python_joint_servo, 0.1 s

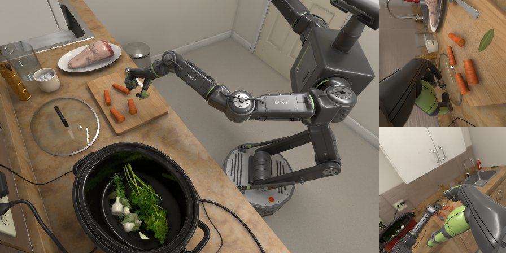R joints 107 47 -30 130 -97 91 -62, 323 -93 1409, 32 85 -41, 95 -25 21, 96, tips 15 -12 123, 21 106 124, 4 106 125, -13 107 122, -28 104 102. L joints 83 14 -70 47 32 -60 -10, 765 205 1038, 36 63 -69, -85 53 5, 20, tips 17 -22 107, 17 -71 108, 6 -43 74, -10 -41 66, -21 -39 60. Torso joints 427. Camera 461 821 1705, 6 -61 -79, -98 -18 7
right.servo_j([1.867, 0.827, -0.522, 2.266, -1.696, 1.583, -1.085])
right.gripper.move(0.096)
right.move_thumb(0.015, -0.012, 0.123)
right.move_index(0.021, 0.106, 0.124)
right.move_middle(0.004, 0.106, 0.125)
right.move_ring(-0.013, 0.107, 0.122)
right.move_little(-0.028, 0.104, 0.102)
left.servo_j([1.446, 0.247, -1.226, 0.825, 0.552, -1.047, -0.174])
left.gripper.move(0.020)
left.move_thumb(0.017, -0.022, 0.107)
left.move_index(0.017, -0.071, 0.108)
left.move_middle(0.006, -0.043, 0.074)
left.move_ring(-0.010, -0.041, 0.066)
left.move_little(-0.021, -0.039, 0.060)
torso.move(0.427)

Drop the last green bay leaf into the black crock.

left.servo_j([1.400, 0.182, -1.258, 0.849, 0.415, -1.035, -0.017])
left.move_little(-0.021, -0.039, 0.059)
